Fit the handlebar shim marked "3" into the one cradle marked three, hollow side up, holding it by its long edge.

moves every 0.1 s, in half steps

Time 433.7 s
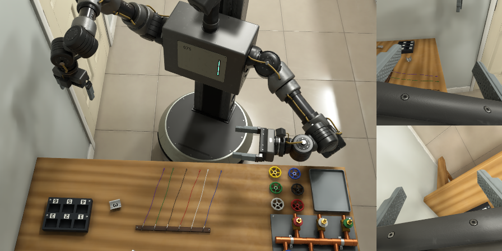C559 R404808473500600500592500460110e422747534 L542803421401507515517524596110e638845444

hold
R500498500 L500498500
R500490500e500490500 L500490500e500490500
R500480500e498480501 L500480500e500480500
R501470502e498468501 L501470502e500470500
R499462503e500462500 L499462503e500462500
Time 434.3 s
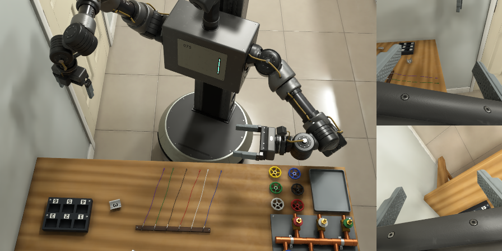C559 R404804473500600500592500460110e422743534 L542799421401507515517524596110e638842444

R498452501e505456497 L498452501e499454498
R500444500e511454495 L500446500e498448496
R502450499e507454497 L502450499e499452498
R500454500e504456498 L500452500e499454498
R498460501e498458501 L500458500e500460500
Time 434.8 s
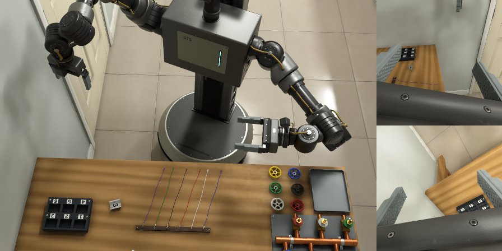C559 R404791474500600500592500460110e424731534 L542786421401507515517524596110e638829443

R498460501e498458501 L498458501e500460500
R500456500e500458500 L500458500e500458500
R500458500e500458500 L501458502e501458502
R500458500e500458500 L501458502e500458500
R500460500e498458501 L500458500e500458500
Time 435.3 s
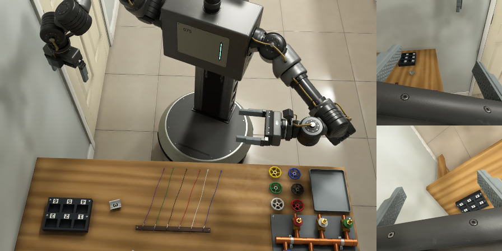C559 R404780474500600500592500460110e423720534 L542775421401507515517524596110e638818443

R500458500e500458500 L500458500e500458500
R500456500e502458499 L500456500e500456500
R500456500e500458500 L500458500e500458500
R500458500e498456501 L500458500e500458500
R500458500e498456501 L500458500e500458500
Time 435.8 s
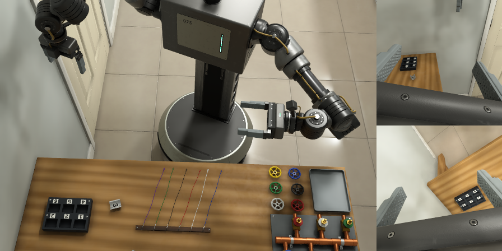C559 R404769473500600500592500460110e423709534 L542764421401507515517524596110e637807443

R501454502e500456500 L498454501e500454500
R501456502e500456500 L500456500e500456500
R500458500e500456500 L501456502e500458500
R500458500e500456500 L501456502e500458500
R500458500e498458501 L500458500e500458500
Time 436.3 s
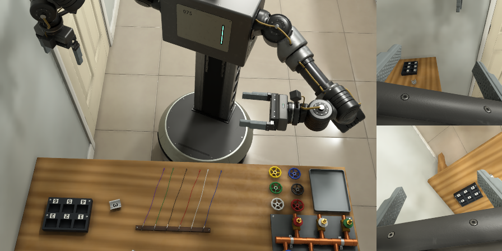C559 R404757473500600500592500460110e423697534 L542752421401507515517524596110e637795443

R498456501e498458501 L500458500e500456500
R498460501e495458503 L500462500e501460502
R500468500e489460505 L500468500e504464505
R500480500e491474504 L500478500e504476503
R500490500e496488502 L498490501e501488502
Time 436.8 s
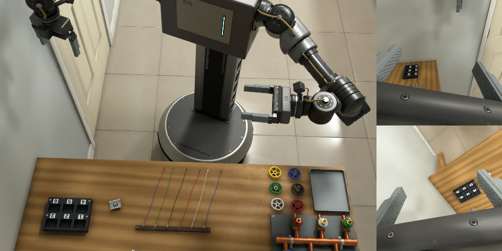C559 R404748473500600500592500460110e422687534 L542743421401507515517524596110e638786444

hold
hold
hold
R501498502
hold
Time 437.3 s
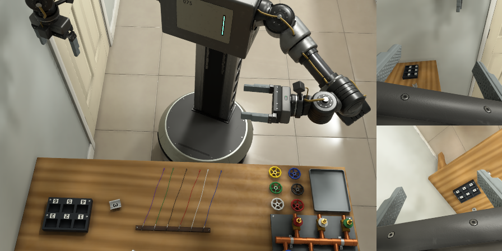C559 R404748473500600500592500460110e422687534 L542743421401507515517524596110e638785444

B504500505
B512500516
B523501532
R501502488 L503504492 B534501546
B543502557
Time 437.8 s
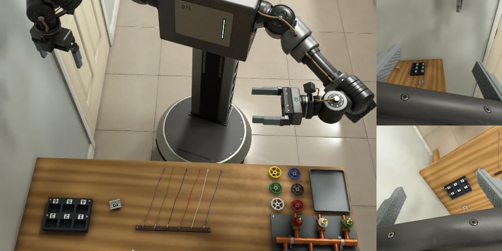C559 R408747456500600499595500468110e421687517 L550743415400507507508525597110e644785445

L504504489 B549503565
R503502496 B553503571
B555504571
B555504573
B550503567
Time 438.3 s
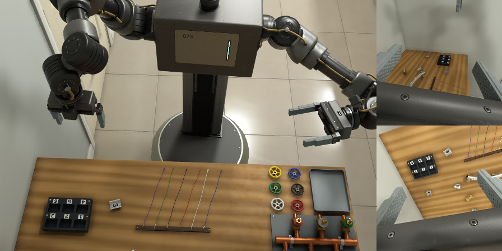C559 R432748399500600500600500493110e429687463 L580743397402507481483524596110e663785452

B545503558
B537502548
B527501535
R495496509 L495496509 B516501520
R493496508
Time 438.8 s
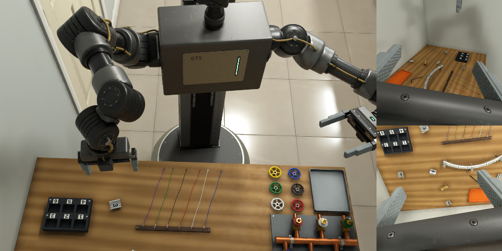C559 R454748368500600500600500509110e440687431 L601744389406507466468524592110e673785457

R493496508 L494496505
hold
hold
hold
R500510500499490503500
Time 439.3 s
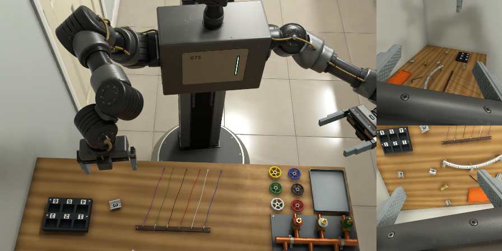C559 R453748369500600500600500509110e440687431 L600743390406507466468524592110e673785457

R494520510496478506494e477494520
R485538520492466511500e458494527
R484558526490458516478
R484584528488450521500
R486604527491446527480e437530495
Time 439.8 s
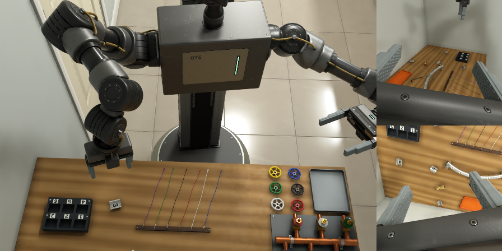C559 R450761374489599491591514540088e428687436 L600743390406507466468524592110e673785457

R486614527492448529500
R485616525493454528480
R487616528495456527500
R488618530498458528483e499548443 L498500501
R488618530500460527500e511556430
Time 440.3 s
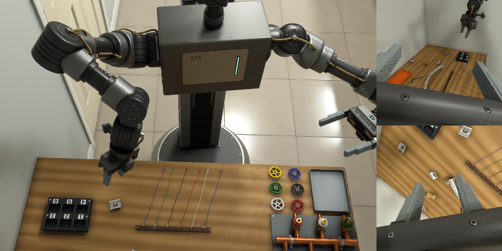C559 R447791381471593477559537572041e422698426 L600743390406507466468524592110e673785457

R487620528501462526485e528560424 L499500498
R488618530505462524500e545564423
R490618534509462522491e550576420
R491620536511460519500e545592423
R490622534516458514500e533604431
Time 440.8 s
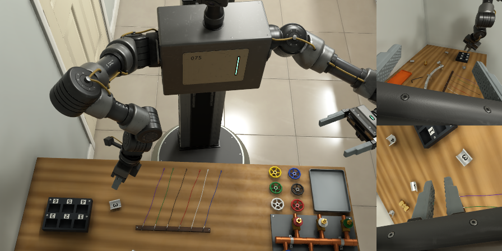C559 R444823389461587469522541588017e433717405 L600743390406507466468524592110e673785457

R490620529520458513500 L500500500
R490610525520458515500
R488592521518462514500
R490570516514466511500
R493548508511474508500
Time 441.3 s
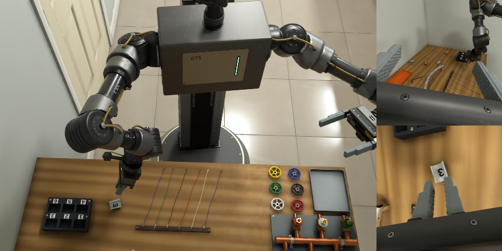C559 R441850395461587470484526595017e437743394 L600743390406507466468524592110e673785457

R495532504507482505500
R498516501504490503500
hold
hold
hold
hold
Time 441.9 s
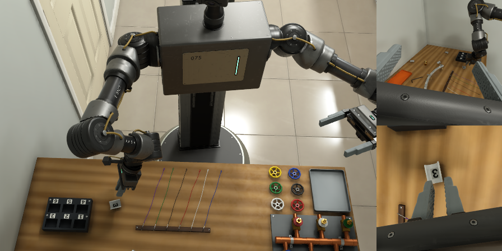C559 R441854396461587469475522594017e437748393 L600743390406507466468524592110e673785457

R489512496
R482526491
R477534489
R479536488
R483534488e466540508
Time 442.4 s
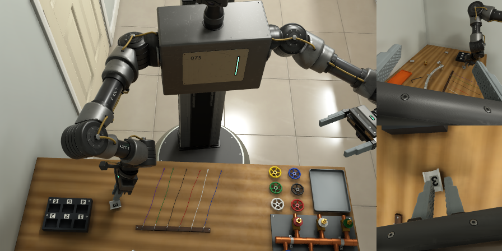C559 R436861393461587469475522594017e431753394 L600743390406507466468524592110e673785457

R488528490e464542509
R490520494e472532507
R491514495
L498500501
hold
